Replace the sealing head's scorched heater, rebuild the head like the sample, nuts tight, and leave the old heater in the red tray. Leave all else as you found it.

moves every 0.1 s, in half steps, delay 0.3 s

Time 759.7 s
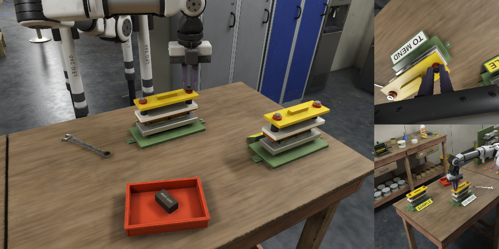C533 R501589436500600500600500500013e411532426

R501502503501614498500e500502500
R502502501501612498500e500500500
R502502501501612498500e499510497
R502502501499612497500e501506498
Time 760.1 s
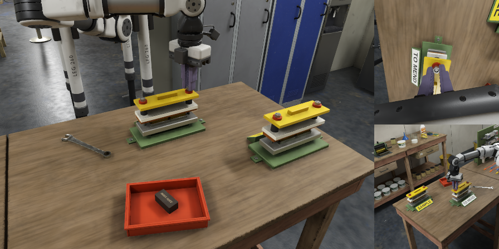C533 R501589436500600500569500427013e411532426

R502502501498612499500e499496502
R502502501500612500500e501502498
R502502501501614498500e503502499
R502502501501614498500e500510496
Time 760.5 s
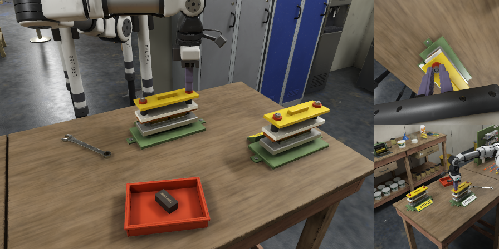C533 R501589437500600500495500400013e411532426

R502502501501612498500
R502502501501612498500e501506498
R502502501498614499500e500502500
R503502499500614500500e501504498
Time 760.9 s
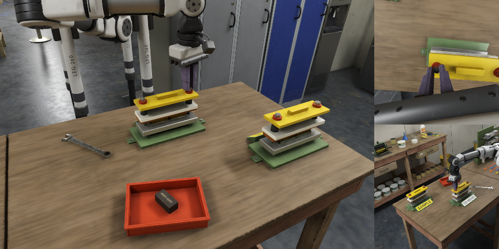C533 R501589437500600500424500435013e411532426

R503502499501612498500e500500500
R503502499501612498500e499506497
R503502499499612497500e499506497
R500502500498612499500
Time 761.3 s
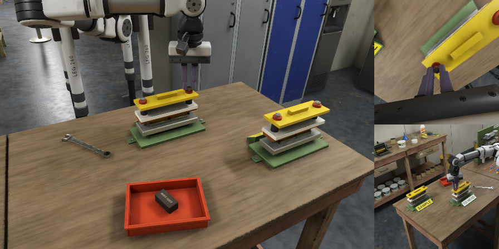C533 R501589437499600500401499511013e411532426

R500502500501606498500
R500502500501568498500
R500500500500526500500
hold
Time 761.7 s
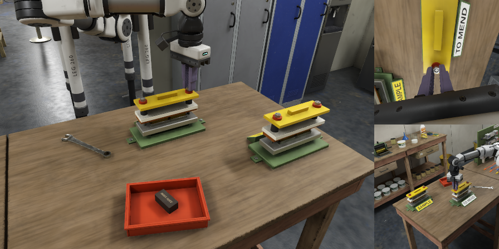C533 R501590437500600500438500579013e411531426

hold
R500500500500500500515
hold
hold
hold
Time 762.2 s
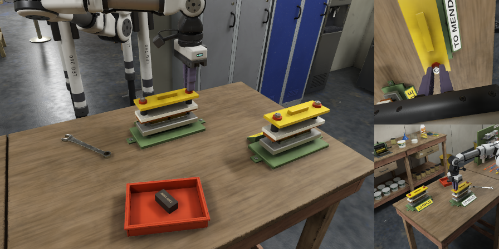C533 R501590437500600500456500590013e411527428

hold
hold
R500500500500492500500
R500500500500456500500e504524490
R500500500500416500500
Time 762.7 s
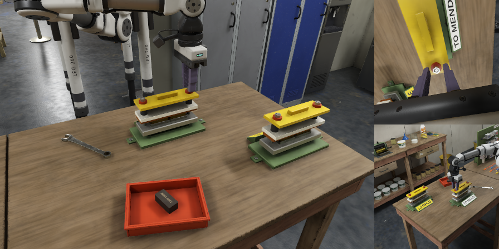C533 R501590437500600500456500590028e411527428

R501502498500394500500
R500500500499388502500
R500500500499388502500e505544484
R500500500499388502500
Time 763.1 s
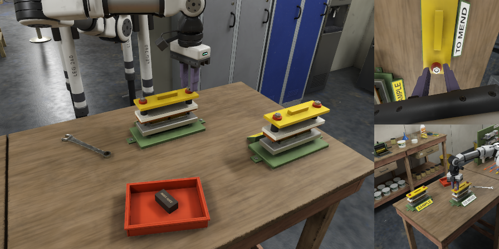C533 R501590437500600500424500565028e411532426

R500502500500388500500
R500504500500388500500
R500504500499388502500e503518495
R500504500499388502500e503502499
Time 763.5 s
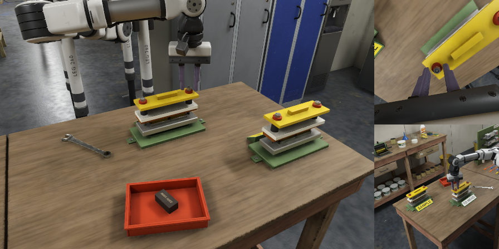C533 R501590437500600500400500490028e412540423

R500504500499388502500
R500504500500388500500e496504500
R500504500500388500500e497500501
R500504500500396500500
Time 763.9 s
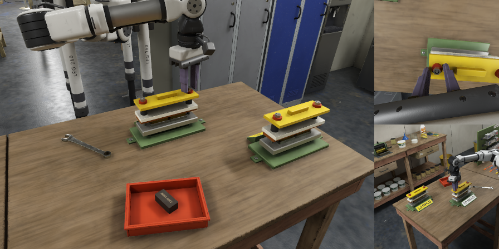C533 R501590437500600500438500421028e413544422

R500502500500434500500
R500502500500474500500
hold
hold
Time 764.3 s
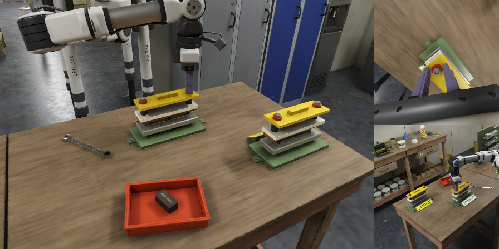C533 R501591437500600500509500400028e413546422

R501500503
R500500504
hold
R500500500500492500500
R499498497499456502500e501486503
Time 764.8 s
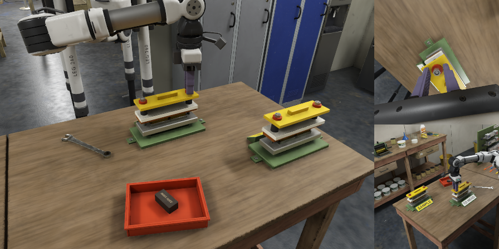C533 R501591437500600500513500401028e413547421

R500496496499416502500e498484503
R499496497500394500500
R501496498502388501500e499492502
R501496498501388503500
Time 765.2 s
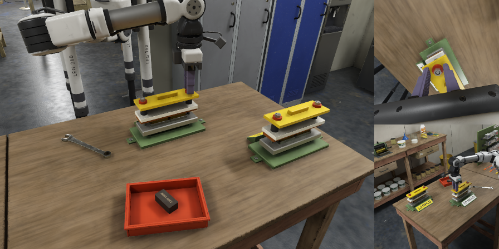C533 R501591437500600500526500403028e413546422

R500494500499388502500e500496500
R499496502500388500500e498490503
R500496500500388500500
R500498500500388500500e502498501
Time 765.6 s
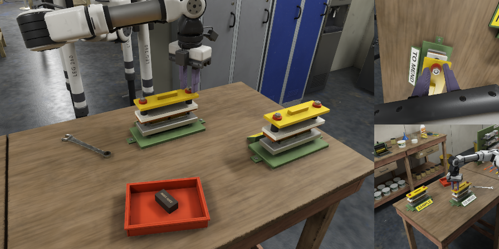C533 R501590436500600500586500449028e413545422

R500500500500388500500e499496502
R500500500499388502500
R500500500499396502500e502494501
R500500500500432500500e494480506
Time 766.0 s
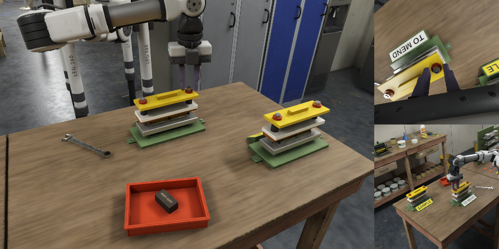C533 R501590437500600500596500527028e413545422

hold
R500500500500496500500
hold
R501500498500500500481
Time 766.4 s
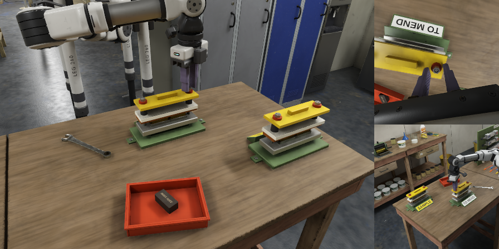C533 R501590437500600500557500582028e412543422

hold
hold
hold
hold
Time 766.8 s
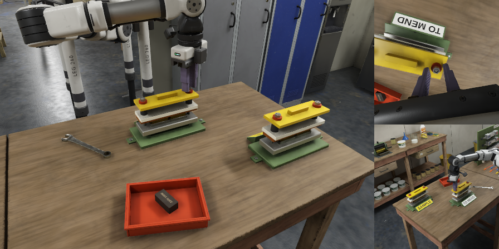C533 R501590437500600500556500583028e412542422

hold
R500500500500508500500
R500500500500546500500
R500500500500586500500
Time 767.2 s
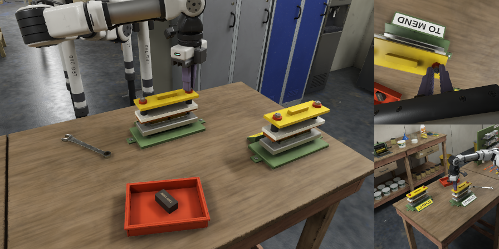C533 R501589437500600500556500583013e412542422

R500500500500606500500
R500500500500610500500
R502500501500612500500
R502500501501612498500e496476510
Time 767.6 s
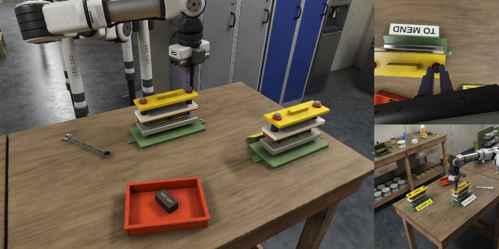C533 R501590436500600500578500562013e412540423

R502500501499612497500e497490505
R502500501501612498500e498504499
R502500501501612498500e499506497
R502500501499612497500e500500500
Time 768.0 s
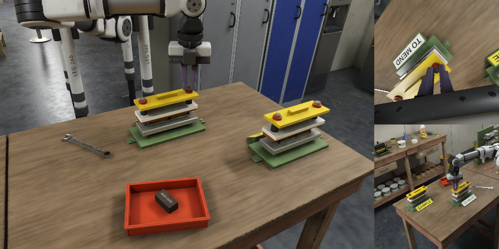C533 R501590436500600500599500487013e411532426

R502500501498612499500e501502498
R502500501498612499500
R502500501501612498500e498504499
R502500501499612497500e500502500
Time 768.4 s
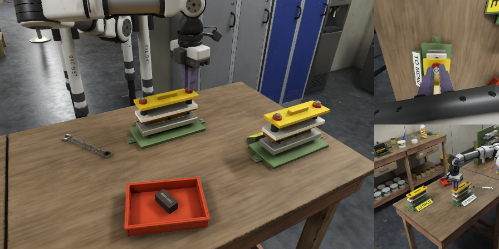C533 R501590436500600500559500419013e411532426

R502500501499612497500e501506498
R502500501499612497500e500502500
R502500501501612498500e501506498
R502500501501612498500e503502499
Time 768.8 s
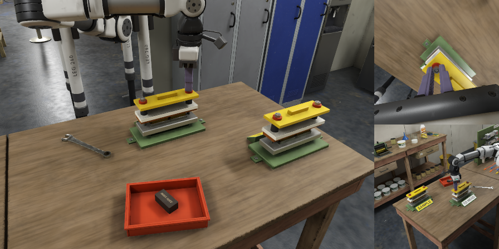C533 R501590437500600500482500402013e411532426

R502500501500612500500e502496501
R502500501500612500500e501502498
R502500501499612497500e501494503
R500500500499612497500e498504499
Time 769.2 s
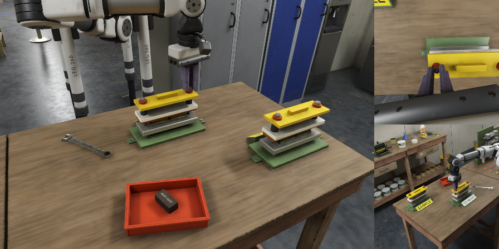C533 R501590437500600500417500445013e411532426

R500500500501612498500e499498502
R500500500501612498500
R500500500500612500500e501492503
R500500500500604500500e503500499
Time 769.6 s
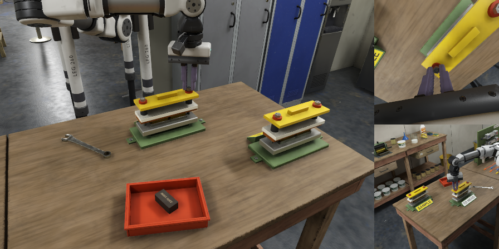C533 R501590437500600500402500522013e411532426

R500500500500568500500
hold
hold
hold
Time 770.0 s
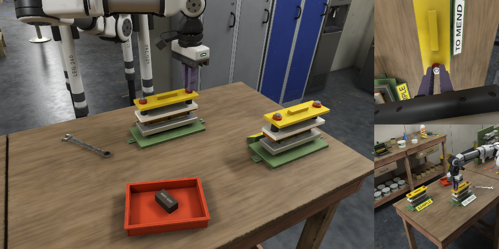C533 R501590437500600500447500585013e411530427

R500500500500500500510
R500500500500500500509
hold
hold
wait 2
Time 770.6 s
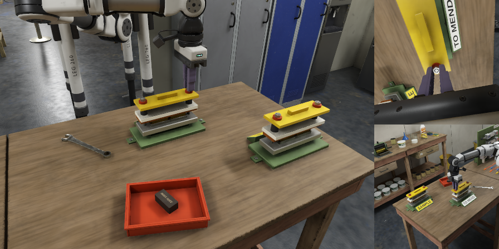C533 R501590437500600500457500590013e411529427

R500500500500476500500
R500500500500434500500
R500500500500402500500
R500500500500390500500e505546484
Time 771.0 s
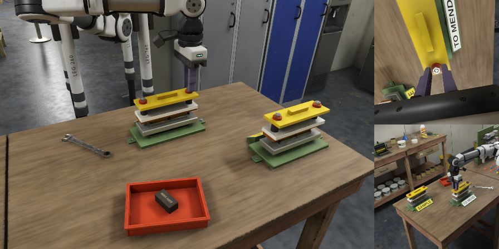C533 R501590437500600500457500590022e411529427

R500500500499388502500
R500502500499388502500
R500500500500388500500
R500500500502388501500e507542488
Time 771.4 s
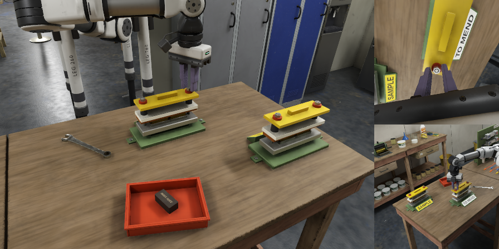C533 R501590437500600500413500550022e411536425

R500500500499388502500e505514496
R500500500499388502500e500498500
R500500500499388502500
R500500500500388500500e500502500
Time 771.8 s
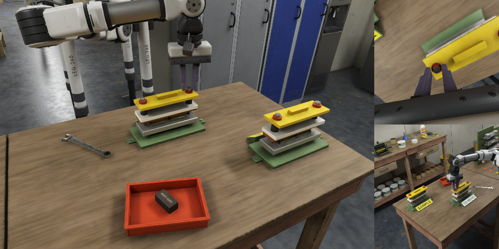C533 R501590437500600500404500472022e413544422

R500502500500388500500e497500501
R500500500500388500500
R500500500502388501500e502496501
R500500500499388502500
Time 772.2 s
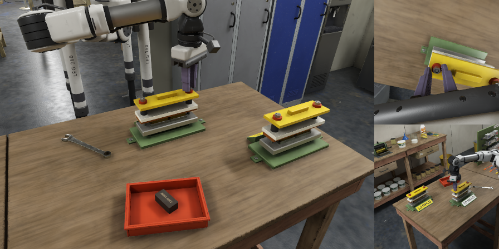C533 R501590437500600500454500411022e413545422

R500500500499388502500e497494501
R502500501500388500500e499494502
R500500500500390500500
R500500500500388500500e501508498
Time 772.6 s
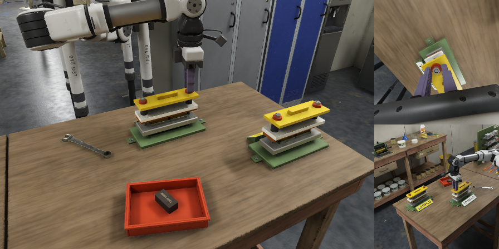C533 R501590436500600500532500405022e413545422

R500500500501388503500e500496500
R500500500499388502500
R500500500500388500500e499496502
R500500500500388500500e499494502
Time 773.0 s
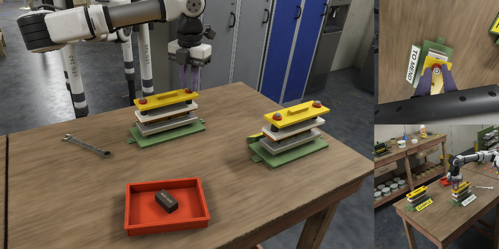C533 R501590437500600500591500457022e413545422

R498500499499388502500
R500500500499388502500e502496501
R500500500500412500500e500486504
R500500500500456500500
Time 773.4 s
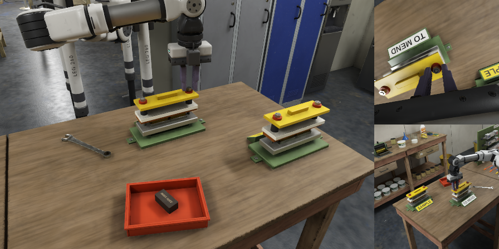C533 R501590437500600500593500536022e413544422

hold
hold
hold
R500498500500500500487
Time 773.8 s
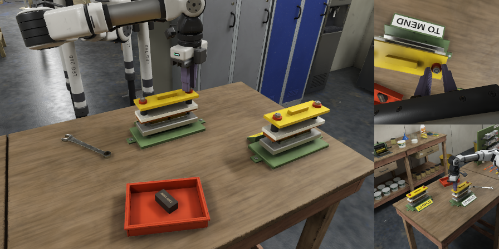C533 R501590437500600500557500582022e413544422

hold
R500500500
hold
hold
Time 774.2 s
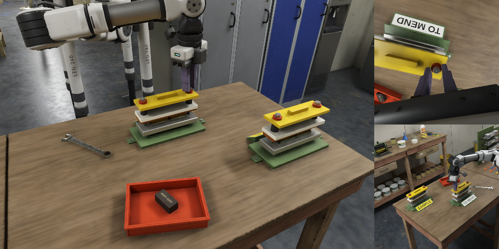C533 R501590437500600500557500582022e413544422

hold
R500500500500524500500
R500500500500566500500
R500500500500598500500
R500500500500610500500
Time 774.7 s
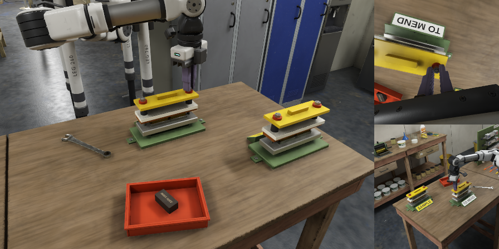C533 R501590437500600500557500582013e413544422

R500500500501612498500
R502500501501612498500
R502500501501612498500e498470511
R502500501500612500500e500488504
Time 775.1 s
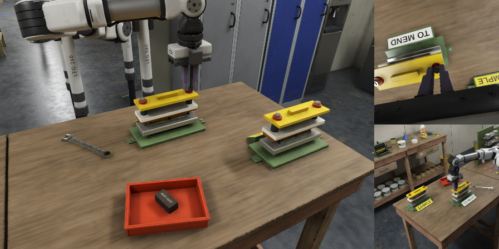C533 R501590436500600500593500536013e412538424

R502500501500612500500e501492503
R502500501499610497500e498506499
R502500501499610497500
R502500501499612497500e498504499
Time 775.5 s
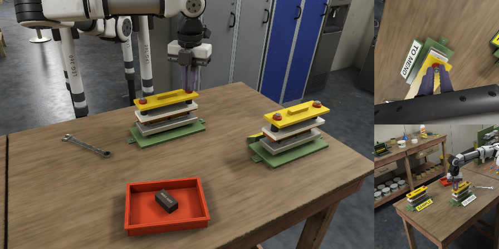C533 R501590436499600500590501457013e411532426

R502500501500612500500e501502498
R502500501501612498500e503502499
R502500501499612497500e500502500
R502500501499612497500e501506498
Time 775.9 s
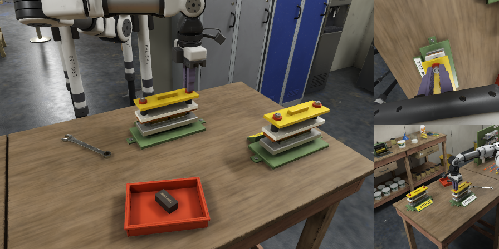C533 R501590436500600500532500405013e411532426

R502500501501612498500e502508497
R503500499501612498500e502496501
R503500499500610500500e501504498
R503500499498610499500e499496502
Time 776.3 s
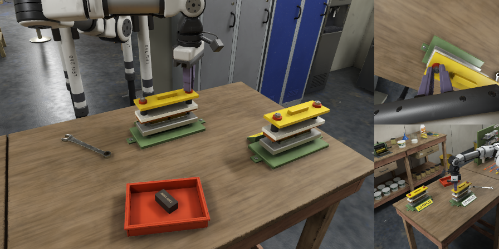C533 R501590437500600500454500411013e411532426

R503500499498612499500e499504497
R501500498499612497500e500500500
R501500498501612498500e497500501
R500500500501612498500e500502500
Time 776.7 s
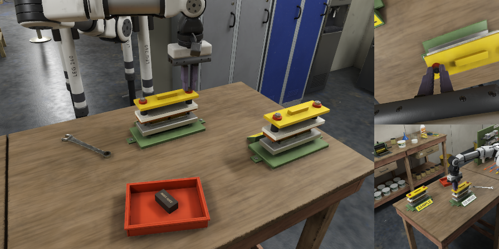C533 R501590437499600500404500471013e411532426

R500500500498612499500
R500500500498612499500e500470512
R500500500500588500500
R500500500500544500500
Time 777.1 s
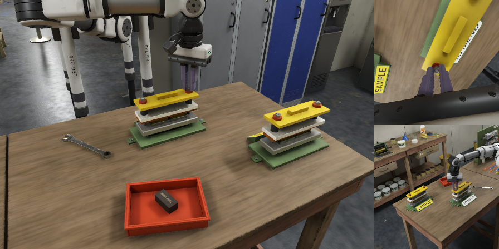C533 R501590437500600500413500550013e411532426

R500500500500512500500
hold
hold
R500500500500500500510
